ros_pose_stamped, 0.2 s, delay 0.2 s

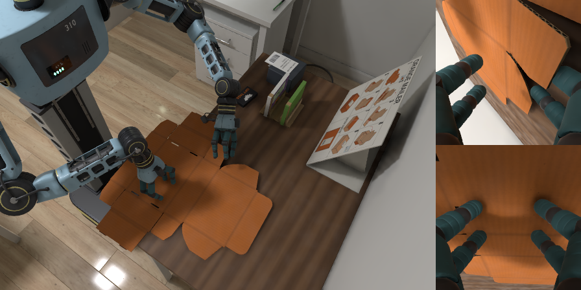R 434 -61 828, 31 0 -95, -3 100 -1, 50, tips 18 -33 131, 19 33 131, -19 33 131, -19 -33 131. L 536 148 846, 40 -68 -62, -2 67 -74, 49, tips 19 33 131, 19 -33 131, -19 -33 131, -19 33 131. Base. Camera 819 -337 1776, -29 46 -84, 83 56 1
right_pose: {position: {x: 0.4338, y: -0.0609, z: 0.8281}, orientation: {x: -0.016, y: 0.988, z: 0.000, w: 0.155}}
right_gripper: {position: 0.0498}
right_thumb: {thumb_x: 0.0183, thumb_y: -0.0330, thumb_z: 0.1314}
right_index: {index_x: 0.0186, index_y: 0.0330, index_z: 0.1312}
right_middle: {middle_x: -0.0186, middle_y: 0.0331, middle_z: 0.1313}
right_ring: {ring_x: -0.0186, ring_y: -0.0326, ring_z: 0.1314}
left_pose: {position: {x: 0.5359, y: 0.1482, z: 0.8463}, orientation: {x: -0.092, y: 0.895, z: -0.397, w: 0.180}}
left_gripper: {position: 0.0494}
left_thumb: {thumb_x: 0.0186, thumb_y: 0.0329, thumb_z: 0.1311}
left_index: {index_x: 0.0186, index_y: -0.0327, index_z: 0.1313}
left_middle: {middle_x: -0.0186, middle_y: -0.0327, middle_z: 0.1313}
left_ring: {ring_x: -0.0186, ring_y: 0.0331, ring_z: 0.1309}
base: {forward: 0.0000, left: 0.0000, turn_left: 0.000}

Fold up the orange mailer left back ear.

right_pose: {position: {x: 0.4342, y: -0.0615, z: 0.8187}, orientation: {x: -0.016, y: 0.987, z: 0.000, w: 0.157}}
right_gripper: {position: 0.0502}
right_thumb: {thumb_x: 0.0187, thumb_y: -0.0333, thumb_z: 0.1312}
right_index: {index_x: 0.0186, index_y: 0.0339, index_z: 0.1316}
right_middle: {middle_x: -0.0186, middle_y: 0.0338, middle_z: 0.1316}
right_ring: {ring_x: -0.0186, ring_y: -0.0326, ring_z: 0.1315}
left_pose: {position: {x: 0.5367, y: 0.1262, z: 0.8651}, orientation: {x: -0.070, y: 0.938, z: -0.282, w: 0.187}}
left_gripper: {position: 0.0492}
left_thumb: {thumb_x: 0.0188, thumb_y: 0.0325, thumb_z: 0.1315}
left_index: {index_x: 0.0186, index_y: -0.0328, index_z: 0.1318}
left_middle: {middle_x: -0.0186, middle_y: -0.0329, middle_z: 0.1318}
left_ring: {ring_x: -0.0186, ring_y: 0.0333, ring_z: 0.1309}
base: {forward: 0.0001, left: 0.0000, turn_left: 0.000}
